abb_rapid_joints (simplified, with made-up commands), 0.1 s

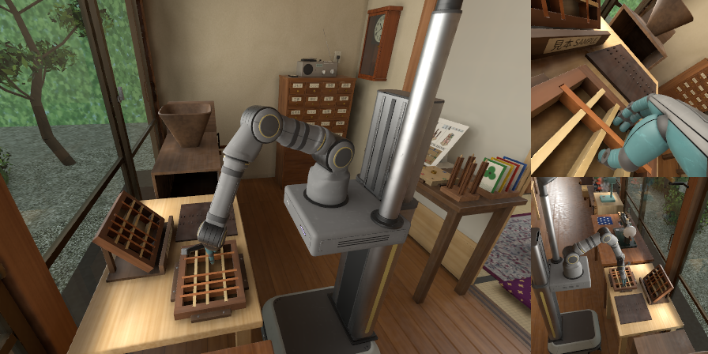R joints -11 58 9 98 123 -56 -25, 447 11 26, 0 -4 -100, -3 -100 4, 38, tips 13 15 104, 18 65 106, 3 65 105. Torso joints 567. Base. Camera 424 675 649, -20 -87 -45, -98 21 2
MoveAbsJ [-10.7,58.4,8.5,97.9,122.6,-56.1,-25.1], v10, fine, tool0;
g_MoveTo 37.9;
Set_thumb [12.8,14.6,104.4];
Set_index [18.1,64.8,105.6];
Set_middle [3.4,65.4,105.1];
Set_torso [567.4];
Set_base [0.0,0.0,0.0];

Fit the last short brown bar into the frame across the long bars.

g_MoveTo 40.2;
Set_thumb [13.1,12.7,104.2];
Set_index [18.1,66.1,105.5];
Set_middle [3.5,65.8,105.1];
